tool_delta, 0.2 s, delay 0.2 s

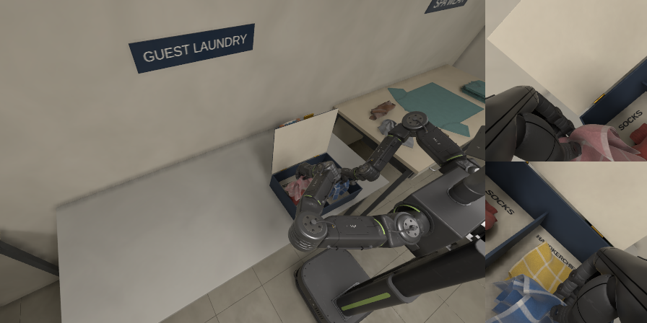R 586 988 695, 3 100 -5, -46 6 88, 0, tips 12 28 104, 19 40 105, 4 42 106, -11 38 102, -23 60 92. L 325 832 607, -3 100 5, 46 6 -88, 0, tips 12 -30 104, 18 -44 106, 4 -41 106, -10 -39 103, -23 -39 92. Base. Camera 1116, 4 77 64, 100 -5 0

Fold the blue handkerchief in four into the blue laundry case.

R500529521504500500500t501511497i498493497m500497498r500501500l500501500 L500500500t502488496i499507497m500503498r500500500l500500500
